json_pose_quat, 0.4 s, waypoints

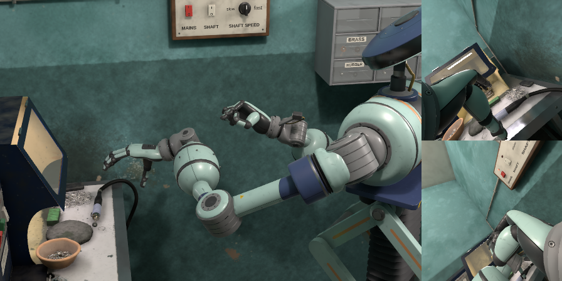R 465 161 306, 32 95 2, 84 -30 46, 0, tips 21 44 80, 17 47 124, 6 43 74, -10 40 66. L 722 293 115, 44 30 -85, -70 -48 -53, 96, tips 15 13 123, 21 -102 125, 4 -107 125, -13 -107 121. Camera -556 1629 1015, 54 -74 -40, -81 -59 -1
{"right": {"position": [0.465, 0.161, 0.306], "rotation": [0.267, -0.456, -0.530, -0.663], "gripper": 0.000, "thumb": [0.021, 0.044, 0.080], "index": [0.017, 0.047, 0.124], "middle": [0.006, 0.043, 0.074], "ring": [-0.010, 0.040, 0.066]}, "left": {"position": [0.722, 0.293, 0.115], "rotation": [0.243, -0.849, 0.451, -0.130], "gripper": 0.096, "thumb": [0.015, 0.013, 0.123], "index": [0.021, -0.102, 0.125], "middle": [0.004, -0.107, 0.125], "ring": [-0.013, -0.107, 0.121]}}

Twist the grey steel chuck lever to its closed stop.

{"done": true}
